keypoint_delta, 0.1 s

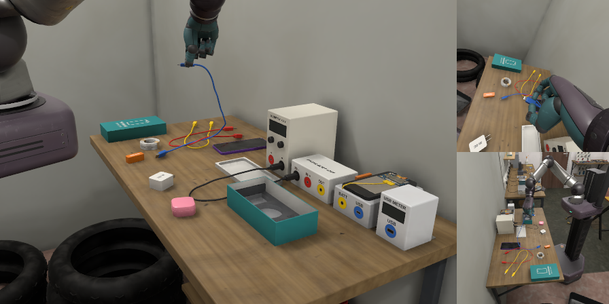R -93 160 996, -18 98 0, -7 -1 100, 1, tips 18 35 106, 19 59 109, 6 45 62, -10 42 56, -22 42 52. Base. Camera 408, 0 35 94, 100 0 0

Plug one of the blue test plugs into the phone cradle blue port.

R519465451491499523503499512t503526480i506474478m500500500r499501499l500500500 B500500500
